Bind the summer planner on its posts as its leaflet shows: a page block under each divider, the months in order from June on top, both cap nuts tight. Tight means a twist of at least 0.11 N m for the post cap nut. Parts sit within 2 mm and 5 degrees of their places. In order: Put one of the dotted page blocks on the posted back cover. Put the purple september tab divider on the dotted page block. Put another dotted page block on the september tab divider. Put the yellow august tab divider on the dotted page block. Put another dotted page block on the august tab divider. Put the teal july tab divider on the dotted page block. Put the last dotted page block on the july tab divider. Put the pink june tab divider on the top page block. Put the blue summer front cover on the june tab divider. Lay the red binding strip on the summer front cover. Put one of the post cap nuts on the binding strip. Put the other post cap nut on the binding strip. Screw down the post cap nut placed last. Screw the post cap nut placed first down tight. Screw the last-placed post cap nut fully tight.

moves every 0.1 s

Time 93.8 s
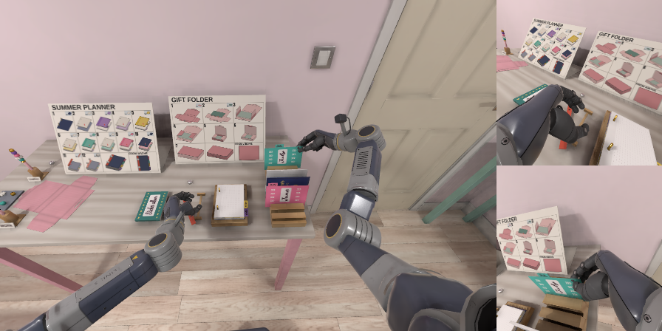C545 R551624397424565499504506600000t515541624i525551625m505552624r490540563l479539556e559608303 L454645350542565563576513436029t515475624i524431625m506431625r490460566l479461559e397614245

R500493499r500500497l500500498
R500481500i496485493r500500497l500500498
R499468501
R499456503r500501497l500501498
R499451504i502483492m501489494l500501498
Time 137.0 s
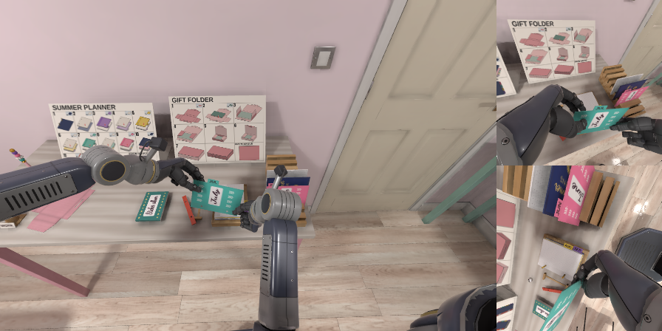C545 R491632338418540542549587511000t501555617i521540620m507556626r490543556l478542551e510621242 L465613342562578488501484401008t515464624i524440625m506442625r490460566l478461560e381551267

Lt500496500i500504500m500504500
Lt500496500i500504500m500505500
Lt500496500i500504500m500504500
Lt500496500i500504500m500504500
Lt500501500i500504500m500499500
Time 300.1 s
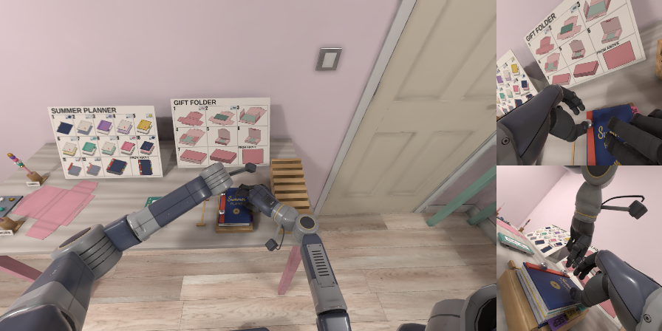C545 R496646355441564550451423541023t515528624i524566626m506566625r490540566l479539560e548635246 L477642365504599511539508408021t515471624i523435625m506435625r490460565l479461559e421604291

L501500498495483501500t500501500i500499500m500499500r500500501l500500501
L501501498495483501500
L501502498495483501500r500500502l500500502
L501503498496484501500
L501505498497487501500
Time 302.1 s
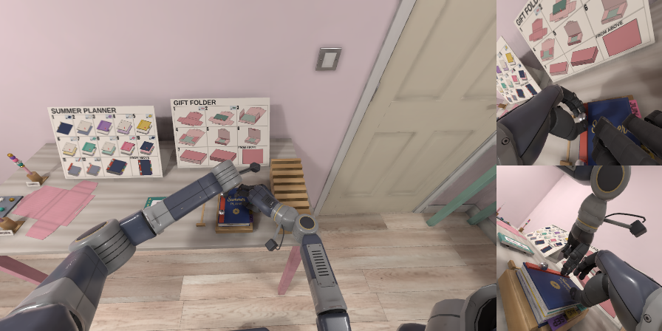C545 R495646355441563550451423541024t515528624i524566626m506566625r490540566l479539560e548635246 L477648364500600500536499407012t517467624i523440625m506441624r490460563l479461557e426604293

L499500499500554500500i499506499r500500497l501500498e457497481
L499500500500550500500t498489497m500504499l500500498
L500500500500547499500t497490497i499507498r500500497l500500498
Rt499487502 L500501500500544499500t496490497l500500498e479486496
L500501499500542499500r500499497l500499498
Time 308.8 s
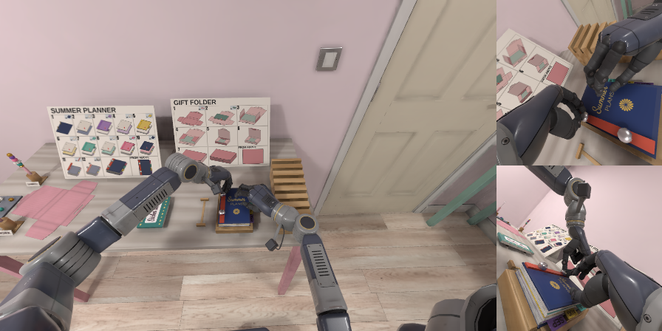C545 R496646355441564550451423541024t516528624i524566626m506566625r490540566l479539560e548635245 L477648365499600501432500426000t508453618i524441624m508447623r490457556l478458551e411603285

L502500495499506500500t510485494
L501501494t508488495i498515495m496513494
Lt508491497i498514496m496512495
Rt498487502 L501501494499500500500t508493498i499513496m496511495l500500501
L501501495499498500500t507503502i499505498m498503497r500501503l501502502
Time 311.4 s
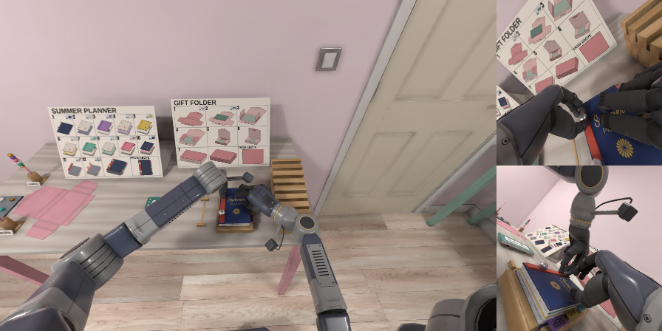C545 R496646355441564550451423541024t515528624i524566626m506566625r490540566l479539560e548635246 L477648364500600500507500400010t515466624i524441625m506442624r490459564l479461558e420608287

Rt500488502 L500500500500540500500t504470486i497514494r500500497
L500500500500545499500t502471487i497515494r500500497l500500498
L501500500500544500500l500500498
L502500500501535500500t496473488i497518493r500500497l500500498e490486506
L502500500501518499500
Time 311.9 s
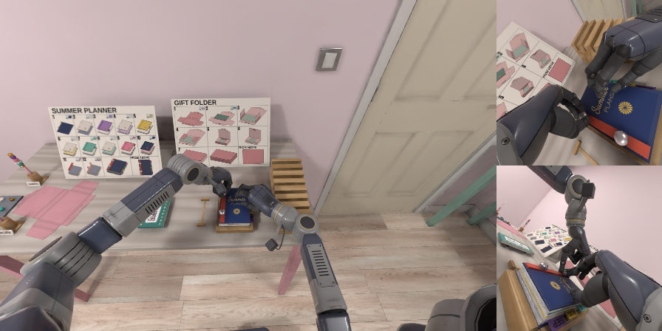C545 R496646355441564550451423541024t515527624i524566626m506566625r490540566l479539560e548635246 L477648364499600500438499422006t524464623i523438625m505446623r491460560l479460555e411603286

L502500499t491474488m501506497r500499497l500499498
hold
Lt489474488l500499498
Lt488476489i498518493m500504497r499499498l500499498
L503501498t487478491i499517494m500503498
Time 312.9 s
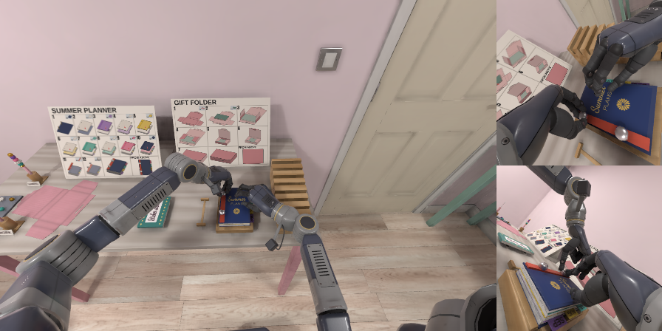C545 R496646355441564550451423541024t515528625i524566626m506566625r490540566l479539560e548635246 L477648364499600500435500424008t515464623i524440625m505442624r490457556l478458551e410602286

hold
Lt500486495m500507497
Rt499488501 Lt512490497i498509497m500506497
Lt512490497i498509497m500507497
hold
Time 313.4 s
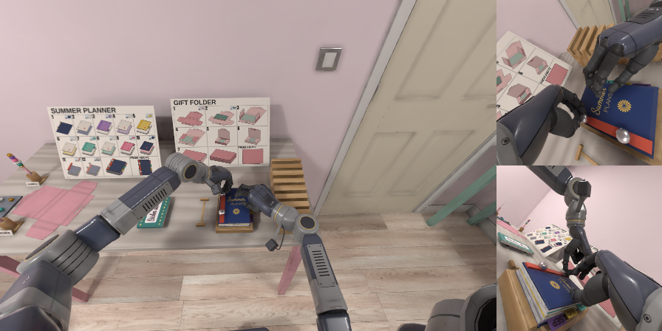C545 R496646355441564550451423541023t516528624i524566626m506566625r490540566l479539560e548635245 L477648364500600501435500424000t505454619i524443624m506444624r490457556l478458551e410602285

Lt511490497m499508497
Lt511491498i498508497m499507497
Rt498488501 L500501497499498500500t509501501i499502499m500501499r500502504l501501503
L499500498499494500500t506512504i500495501m500494501r500504505l501503505
L500500498499491500500t507517504i500492501m500491501r500502509l501502507
L500500497499484501500t507519504i500492500
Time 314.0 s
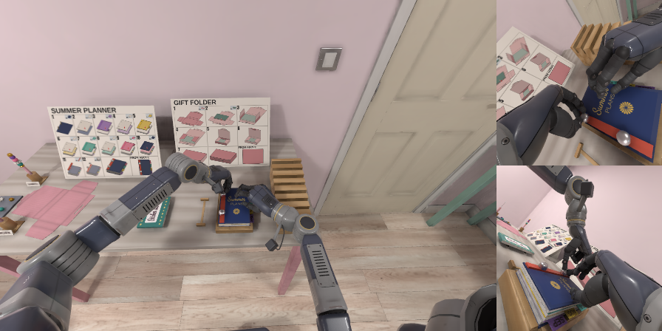C545 R496646355441564550451423541024t515528624i524566626m506566625r490540566l479539560e548635245 L477647364500600500440500420007t508461621i524439625m506439625r490460561l479461556e410602285

L501501497499473501500t509517503r500499504l500500504
L501501499500465500500t506508502i500498500r500500502
L501500500501462500500t502500500
L500499500500462501500t499496500i500501500e521505508
L500499500500462501500
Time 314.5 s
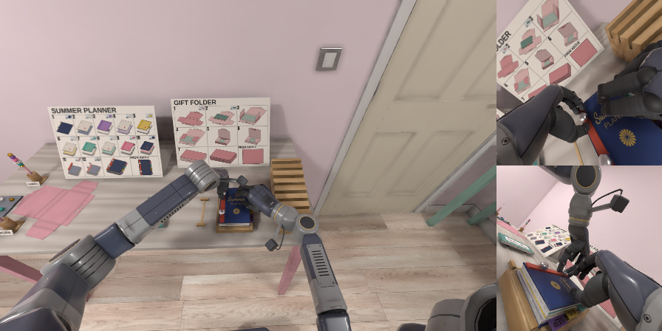C545 R496646355441564550451423541024t515528624i524566626m506566625r490540566l479539560e548635246 L477648364500600499498499400024t516474624i524434625m506435625r490460566l479461560e418607286

Rt500488502 L500499500501467501500
L500500499501479500500
L499500500500489500500
hold
hold
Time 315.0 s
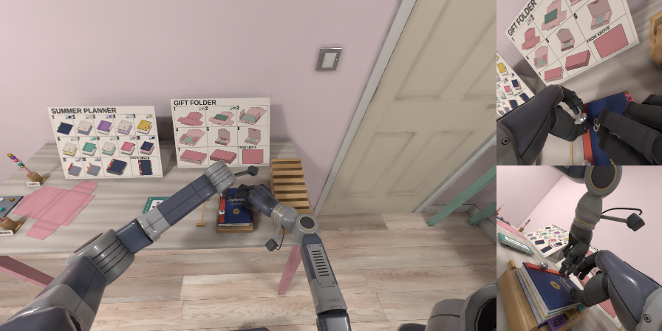C545 R496646355441564550451423541024t515528624i524566626m506566625r490540566l479539560e548635246 L477648364500600500533499405022t515472624i524435625m506435625r490460566l479461560e425608289

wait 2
Rt499487501
L500500499t500495500i500504500m500505500
hold
L500501499501500501500i500504500
Lt500501500i499504500m500505500
L500500500500500500500i500504500
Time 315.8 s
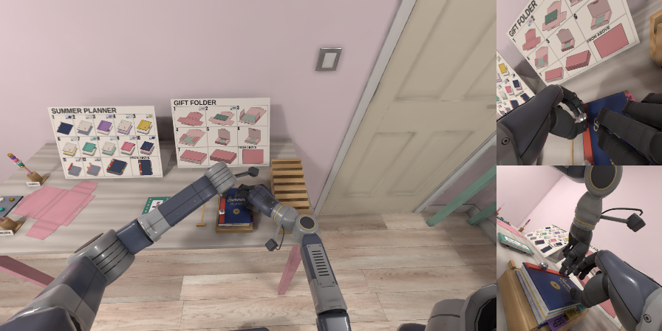C545 R496646355441564550451423541024t515528624i524566626m506566625r490540566l479539560e548635246 L477648364499600500532501405014t515469625i524439625m506440625r490460566l479461560e425608289

L500501500t500498499i499500500m501500500
Lt501486496i499504499m500503498r500500499l500500499
L501501499500501500500t502474490i498509496m500508495r500500497l500500497e497498501
Rt499488502 L500500499500512500500t504467486i498514494m499513493l501500497e489498497
L500500500500532500500i498515494m499513493r500500497
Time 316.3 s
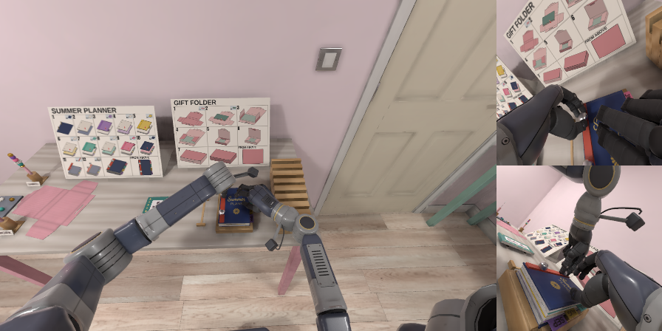C545 R496646355441563550451423541024t515528624i524566626m506566625r490540566l479539560e548635246 L477648364500600500525500403010t515466624i524440625m506442624r490460564l479461557e423608289

L500500500500546500500t503470487r500500497l501499498e469496487
L500500500500549499500l501500498
L501500500501543499500t498472487m500511494r500500497l500500498
L502500500501525499500t494473488i496516494r500500497l500500498e488491499
Lt492473488i496518493m500508496l500500498
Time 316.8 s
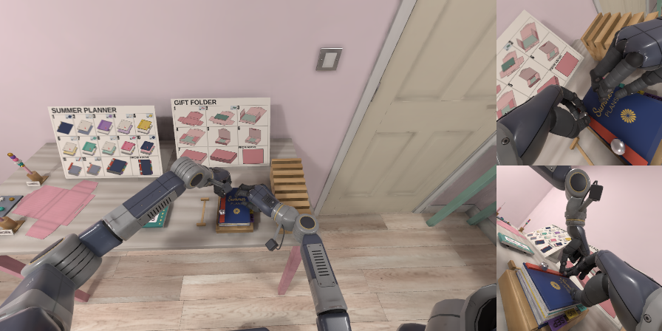C545 R496646355441564550451423541024t515528624i524566626m506566625r490540566l479539560e549635246 L477648364500600500454500411006t524464623i525438625m505446623r490460560l479460554e411604285

Lt490474488m500507496r500499497l500499498
Rt500488501
Lt493481493i498513496m500504498r500499499
L503499499500499500500t497494498i499504499m500501499r500501501l500501501
L503499499500496500500t500501500i500499500m500499500
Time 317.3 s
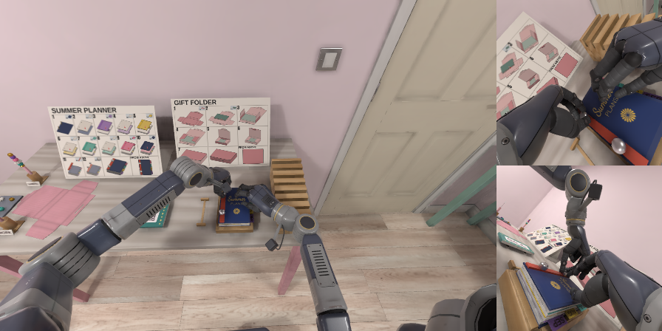C545 R496646355441564550451423541024t515528624i524566626m506566625r490540566l479539560e548635246 L477648364500600500454500411007t524464623i524438626m505447623r490459558l479460552e411603285

L502499499500492500500t500502500i500498500m500497500
L502498499500491500500t499503500i500497500m500496501
L502495499500494500500t499504500i500496500m500493501r500500501
L502492499t495505500m501490502r500500502l500500503
L502487499t493504501i500499500m501489502r500499504
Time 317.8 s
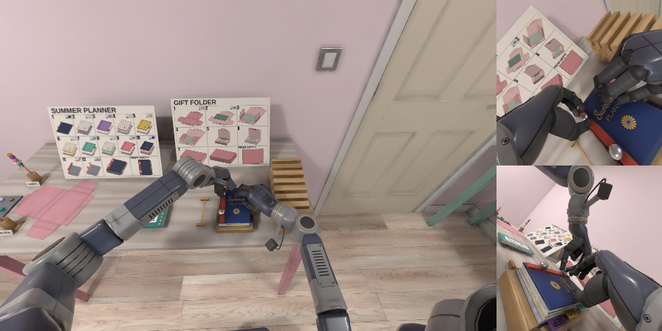C545 R496646355441564550451423541024t515528624i524566626m506566625r490540566l479539560e548635246 L477645364500600500464500407019t522470624i524433626m505438624r491460560l478461555e412604285

L501485499500498500500t493503501m501494502r500499504
L500491495500491500500t495501501r500500503l500500502
L500497490500485500500
L501499488500482500500r500500502l500500502
L501500489500481500500t499500500e507505500
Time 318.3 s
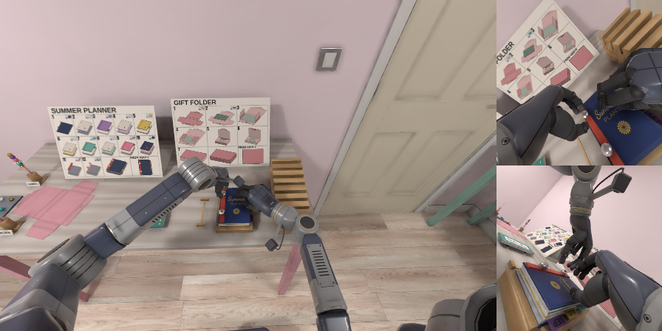C545 R496646355441564550451423541024t515528624i524566626m506566625r490540566l479539560e548635246 L477642360500600500487500401023t516472625i524434626m506434625r491460564l478461558e413605285

L501500489500482500500r500500502l501500502
L500500489500482501500
L500500489500482501500
L501500489500482500500
L501500489500482500500
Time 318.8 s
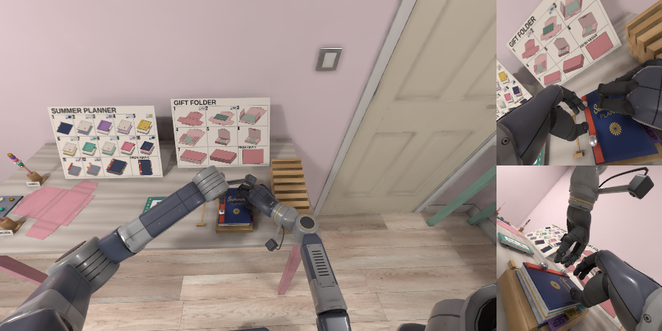C545 R496646355441564550451423541024t515528624i524566626m506566625r490540566l479539560e548635246 L478642354500600501522501402023t515472625i524434626m506434625r491460566l479461559e418609285

L501500488500482501500e512502505
L501500488500482501500e512500506
L501499489500482500500
L500499489499482500500
L500500489499482500500
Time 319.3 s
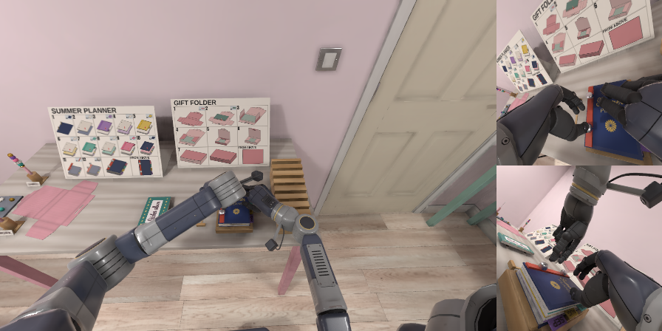C545 R496646355441564550451423541024t515528624i524566626m506566625r490540566l479539560e548635246 L478642348500600500554500416023t515472625i524434626m506434625r491460566l479461559e425611287

Rt499488502 L501501489500482500500
L501502489500483501500
L500506492500487501500
L500510495500491500500
L500511497
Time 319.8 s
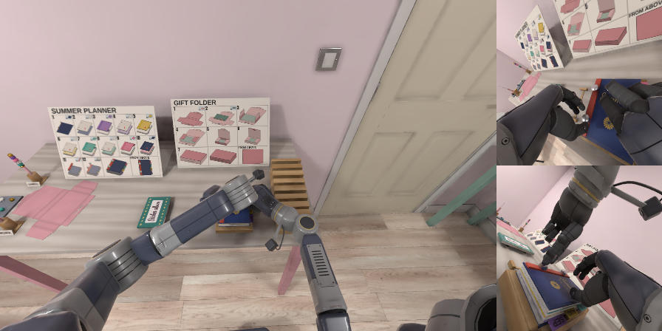C545 R496646355441564550451423541023t515528624i524566626m506566625r490540566l479539560e548635246 L478646344500600500573501432023t515472625i524434626m506434625r491460566l479461559e432613287

L500511498
hold
L500501500
L500500500500500500500
hold
Lt500494500i500506500m500505500
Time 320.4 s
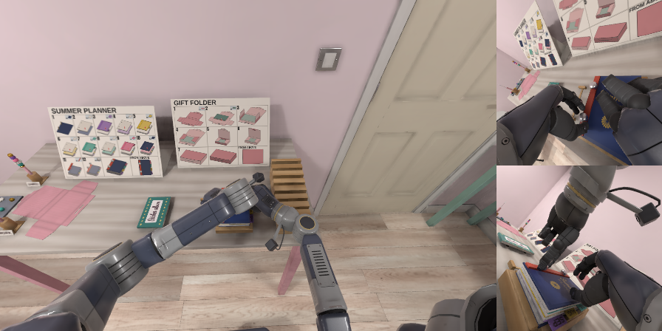C545 R496646355441564550451423541023t515528624i524566626m506566625r490540566l479539560e548635246 L478648344500600500573500432023t515472625i524434626m506434625r491460566l479461559e432614286

hold
L500500500499500500500t500494500i500507500m500505500
Lt500498499i500502499m500501499
Rt499487501 Lt500493498i499503499m500502499
Lt501488496i499505498m500504498r500500497l500500497
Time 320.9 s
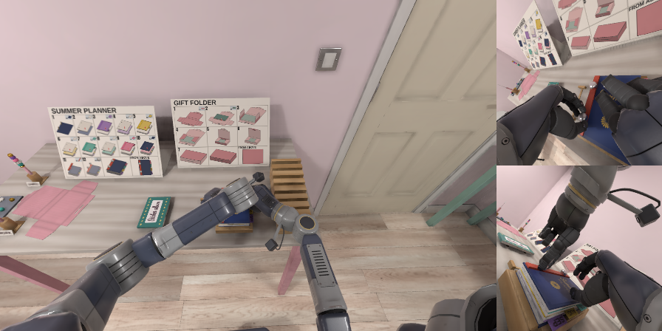C545 R496646355441564550451423541023t515528624i524566626m506566625r490540566l479539560e548635246 L478648344500600499573500432014t515468625i524440625m506439625r491460566l479461559e432614287

L500500500500506500500t501484495i499507498m500505498e492499499
L500500500500526499500
L499500500500545499500m500505498r500500497l501499498e458500481
L499500500500553500500t502485495l501499498
L499500500500554500500r499500497l501499498e454492478
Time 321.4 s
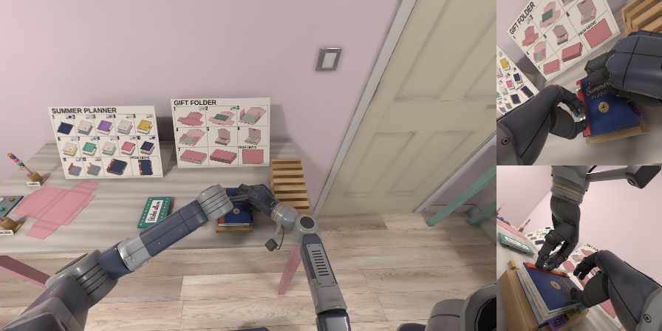C545 R496646355441563550451423541024t515528624i524566626m506566625r490540566l479539560e548635246 L478648344499600499515499401011t515467624i524441625m506441624r491460561l479460555e418613280

L500500500501554499500r499500497l500500498
L500500499501554499500e461478489
L500501499500550500500r500499497l500500498
L500501499500545500500
L500500499500543499500
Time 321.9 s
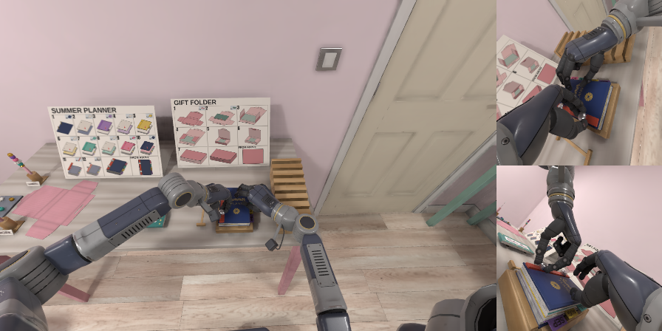C545 R496646355441564550451423541024t515528624i524566626m506566625r490540566l479539560e548635246 L478648344498600500429499430011t516466624i524440626m506440624r490459557l479460552e400601277

L500500500500542499500t501487496i498508497r500499499l500499499
L500500500500542499500
L501500499500545499500
L501500499500547499500t500487496r499498499l500499499
L501499499500532499500
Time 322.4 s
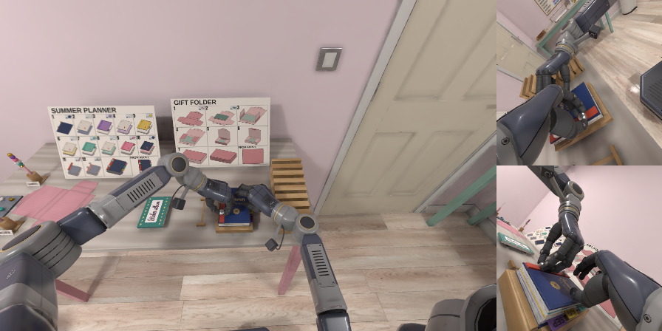C545 R496646355441564550451423541024t515528624i524566626m506566625r490540566l479539560e548635245 L478648344500600500400500503011t516466624i524440625m506440624r490458556l478458551e404595286

L501499499500513500500t499491497i499506498m500504498
Lt499491498m500503499
Lt499490497
Lt499490497
L501499499500498500500t500496498i500502499m500502499
Rt499488502 L500498499500496500500t500501500i500499500m500499500
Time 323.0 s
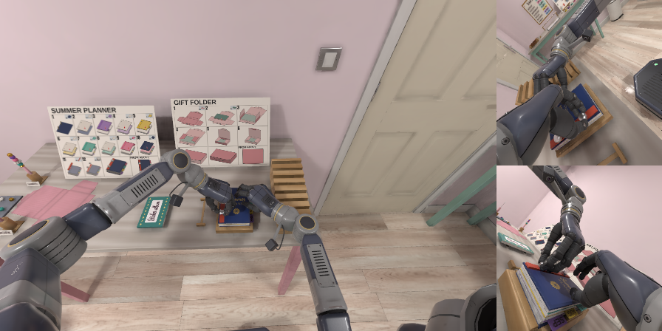C545 R496646355441564550451423541024t515528624i524566626m506566625r490540566l479539560e548635245 L478648344500600500400500507012t516467624i524440625m506440625r490457556l478458551e406594288

L500498499500494500500t500502500i500498500m500498500e495498497
L500498499500490500500t500503500i500497500m500497500
L500499499500476500500i500497500m500497500
L500500499500462500500t500502500
L500499499500457500500i500498500r500502504l501502503e489515476
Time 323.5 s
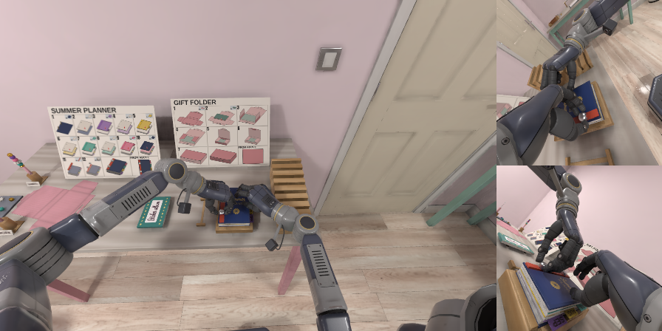C545 R496646355441564550451423541023t515528624i524566626m506566625r490540566l479539560e548635245 L478648344499600500405499470019t516470624i524436625m506436625r490457556l478458551e401596282

L501499499500457500500t499501500m500499500r500501504l501503504
L502500500500457500500r500502507l500501504
L501499500500457500500l500501502
L500499500500456500500r500500504l500500502
L501500500500454501500r500500502
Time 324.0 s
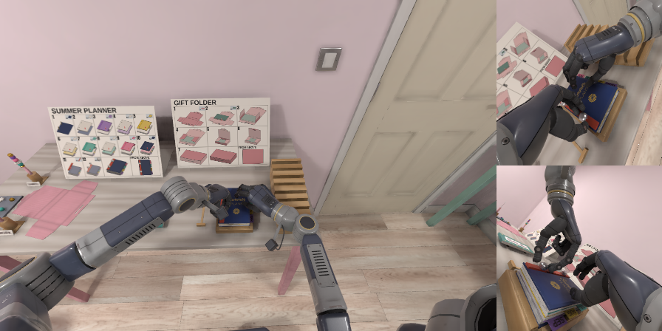C545 R496646355441564550451423541024t515528624i524566626m506566625r490540566l479539560e548635246 L478647344500600499457500410021t515471624i524435625m506435625r490460563l478460556e403606275

L501500500500451501500r500500502l501500502
L500500500500450501500r500500502
Rt499487501 L500501500500450501500r500500502l500500502e541509521
L500501499499450501500l500500502e540499527
L500501499499452501500
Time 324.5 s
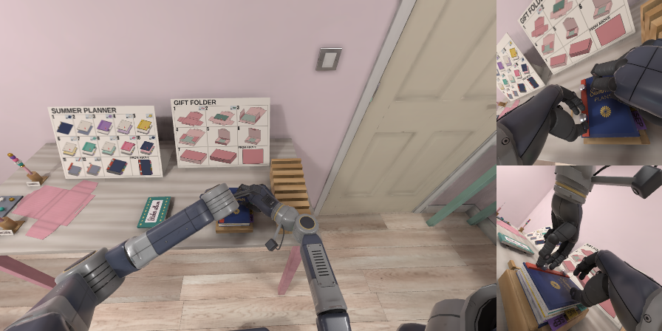C545 R496646355441564550451423541024t515528624i524566626m506566625r490540566l479539560e548635246 L478647344501600500547499412021t515471624i524435625m506435625r490460566l478460558e423613283

L500500498500467502500e530496517
L500501498499483502500m500499500l501501501
L499500499499493501500
hold
hold
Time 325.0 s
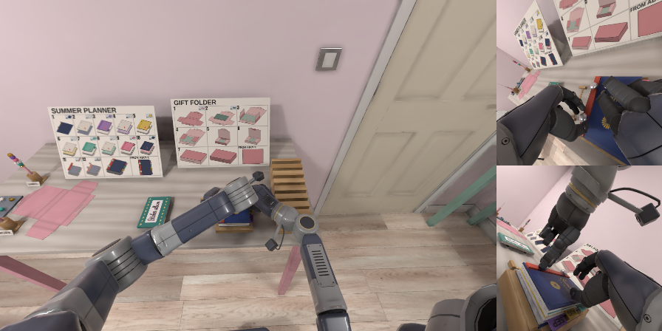C545 R496646355441564550451423541024t515528624i524566626m506566625r490540566l479539560e548635246 L478647344500600500574500432022t515471624i524435625m506434625r490460566l479461560e432613288

L501501499500501500500t500497500i500504500m500503500
L501502499t500496500m500504500
L500502499i500505500
Lt500496500i500505500m500504500
Lt499501500i500505500m500504500
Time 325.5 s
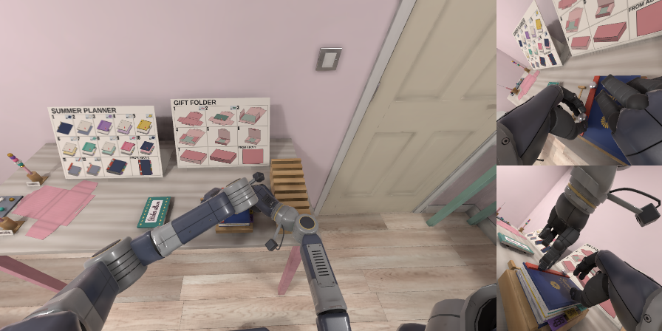C545 R496646355441563550451423541024t515528624i524566626m506566625r490540566l479539560e548635246 L478648344500600500573500432014t516469625i524440626m506439625r490460566l479461560e432613287

Lm500504501
L500501499500501500500t500498499i499501499m500499500
L500501499500506499500t501485496i499506498m500504498r500500498l500499498
L500501499500524499500t503473491i498511496m500509495r500500497l500500497
L500501499500542500500t503467486i497516494m499514493l501500497e462500483
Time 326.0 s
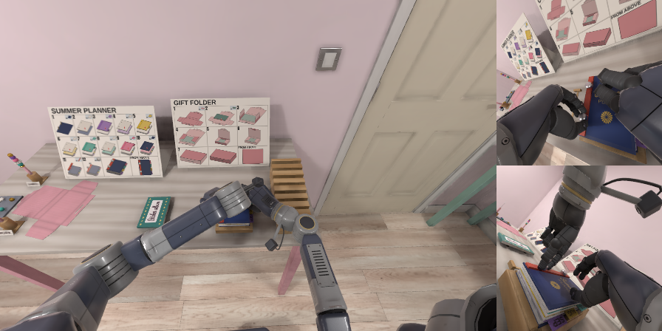C545 R495646355441563550451423541024t515528624i524566626m506566625r490540566l479539560e548635246 L478648344500600500554500416010t517467624i524442625m506441625r490460564l479461558e427614285

L500501499500551500500r500500497l501500497
L500501500500550500500i497516493m499514493r500500497e458492480
L500501500500531500500i497517493l501500498
Rt500488502 L500501499500511500500r500500497l500500498
Lt499470487m500512494l500500498
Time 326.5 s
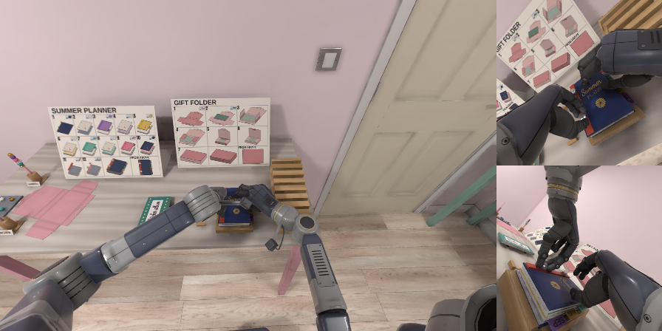C545 R496646355441564550451423541024t515528624i524566626m506566625r490540566l479539560e548635246 L478648344500600500500500400009t518466624i524441625m505442624r490460560l479461554e411611278

hold
L500501500500504500500t498472488i497515494m501511494r500499497l500499498
L500501500500523500500t498473488
L500501499500542500500t497473489m501510495e471480494
L501501499500547500500t497474489r500499499l500499499
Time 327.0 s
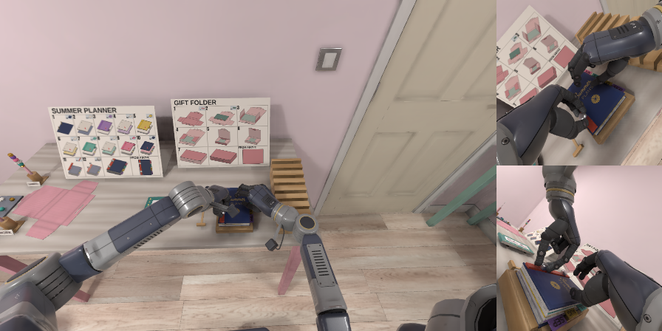C545 R496646355441564550451423541024t515528624i524566626m506566625r490540566l479539560e548635246 L478648344499600500460500408010t518466624i524441625m507441625r490459557l479460552e405607276

L500501499499545500500i497514494
L500501499500534499500
Rt499487501 L500501499500516499500r500499499l500499499
hold
L501500499500501500500t497473488i497515494m499512494r499499499
hold
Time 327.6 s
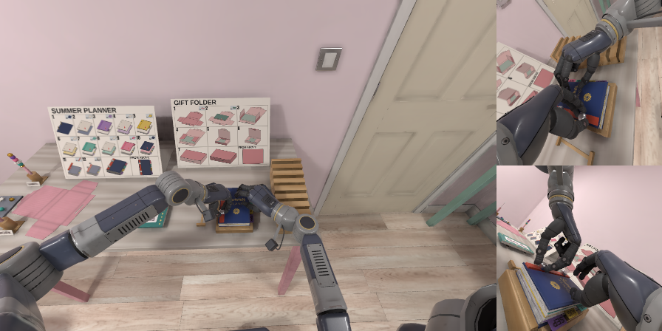C545 R496646355441564550451423541024t515528624i524566626m506566625r490540566l479539560e548635246 L478648344500600500428500430010t518466624i524441625m507441625r490458556l478458551e399599278

L500501499500510500500
L500501499500526500500
Rt499488501 L500501499500537501500t496472488i497516494m499513494r500499500
L500501499500544500500
L500500499500547500500
